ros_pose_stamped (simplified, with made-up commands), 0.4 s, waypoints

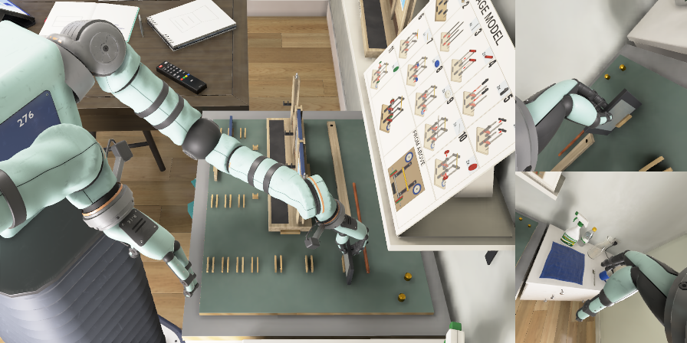R 431 -55 453, 0 0 -100, 100 0 0, 81, tips 13 -10 103, 18 89 104, 3 90 105. L 573 352 77, 0 0 -100, -85 -53 0, 4, tips 13 -30 104, 18 -47 105, 3 -47 105. Base. Camera 746 -316 1106, -34 56 -76, 85 53 0
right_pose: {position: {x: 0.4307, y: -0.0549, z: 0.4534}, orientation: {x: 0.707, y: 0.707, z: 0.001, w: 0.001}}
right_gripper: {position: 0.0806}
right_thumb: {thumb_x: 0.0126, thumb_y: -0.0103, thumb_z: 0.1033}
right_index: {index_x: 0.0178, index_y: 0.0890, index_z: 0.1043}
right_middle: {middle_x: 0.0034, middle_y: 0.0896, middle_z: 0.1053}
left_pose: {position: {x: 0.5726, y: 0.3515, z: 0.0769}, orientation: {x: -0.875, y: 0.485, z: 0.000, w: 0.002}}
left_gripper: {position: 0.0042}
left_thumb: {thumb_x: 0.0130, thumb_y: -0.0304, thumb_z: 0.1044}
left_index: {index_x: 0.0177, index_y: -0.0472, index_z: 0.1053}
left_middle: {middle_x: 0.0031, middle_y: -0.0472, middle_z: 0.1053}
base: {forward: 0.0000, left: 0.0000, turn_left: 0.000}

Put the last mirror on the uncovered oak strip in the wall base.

left_pose: {position: {x: 0.5494, y: 0.3714, z: 0.1146}, orientation: {x: -0.875, y: 0.485, z: 0.000, w: 0.002}}
left_gripper: {position: 0.0000}
left_thumb: {thumb_x: 0.0140, thumb_y: -0.0464, thumb_z: 0.0994}
left_index: {index_x: 0.0167, index_y: -0.0402, index_z: 0.1023}
left_middle: {middle_x: 0.0041, middle_y: -0.0422, middle_z: 0.1033}
base: {forward: 0.0001, left: -0.0001, turn_left: 0.000}
